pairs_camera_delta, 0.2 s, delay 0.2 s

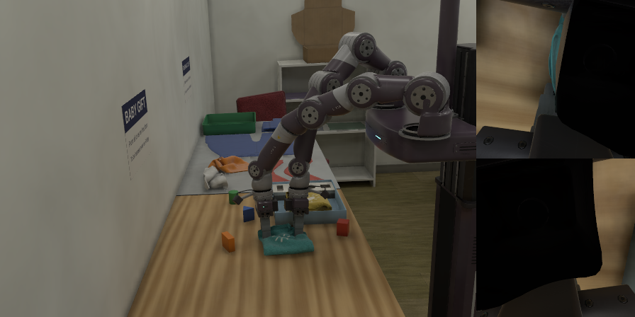R 201 246 1613, 1 99 14, -7 -14 99, 7. L 93 252 1611, 9 98 16, 6 15 -99, 8. Base. Camera 734, -5 -96 -29

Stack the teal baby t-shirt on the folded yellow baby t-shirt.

R: position x=+1 y=-4 z=-4 rotation rx=+1.3 ry=+0.5 rz=-0.3 grip=-1 | L: position x=+0 y=-5 z=-5 rotation rx=+1.1 ry=+0.0 rz=-0.1 grip=-1 | base forward=+0 left=+0 turn_left=+0.0
